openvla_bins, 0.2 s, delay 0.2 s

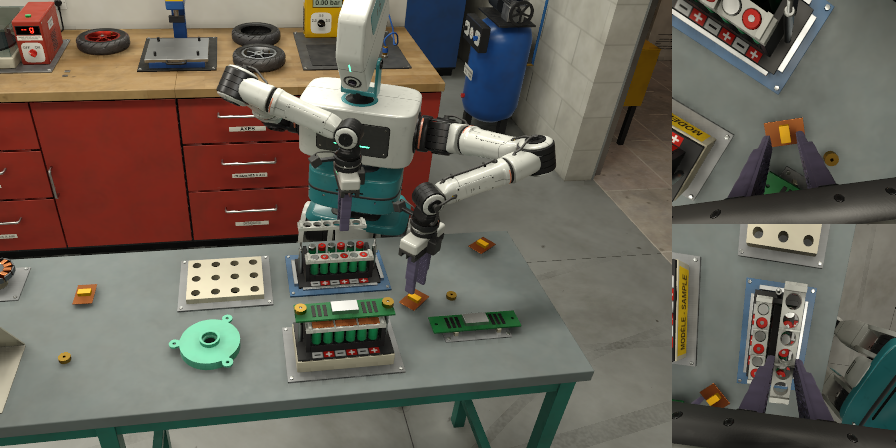R 19 -6 1624, -5 81 58, -14 -58 80, 29. L 203 152 1571, -4 81 58, 64 -42 64, 38. Base. Camera 1094, 4 -81 -58

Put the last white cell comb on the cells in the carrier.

128 140 137 128 128 128 42 128 128 128 128 128 128 76 128 128 128
